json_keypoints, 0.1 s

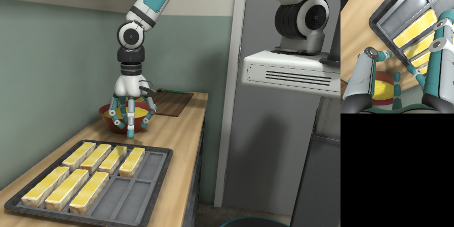R 431 367 920, 0 0 -100, 95 33 0, 51, tips 0 -33 147, 110 -36 132, 20 27 146, -20 27 147, -111 -36 131. Base. Camera -24 902 1205, 49 -80 -34, -85 -52 2
{"arm": {"points": [431.3, 366.8, 1040.2, 397.6, 355.4, 920.3, 464.6, 378.5, 920.2], "thumb": [0.0, -32.8, 146.5], "index": [109.9, -35.7, 131.9], "middle": [19.6, 27.4, 146.5], "ring": [-20.0, 27.3, 146.5], "little": [-111.1, -36.2, 130.8]}, "base": [0.0, 0.0, 0.000]}

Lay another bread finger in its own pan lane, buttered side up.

{"arm": {"points": [463.9, 322.3, 1038.8, 430.3, 311.5, 918.8, 497.9, 332.9, 918.9], "thumb": [0.0, -32.4, 146.5], "index": [112.8, -36.4, 128.9], "middle": [19.4, 27.3, 146.5], "ring": [-19.9, 27.8, 146.7], "little": [-112.9, -36.8, 129.0]}, "base": [-0.1, 0.2, 0.000]}
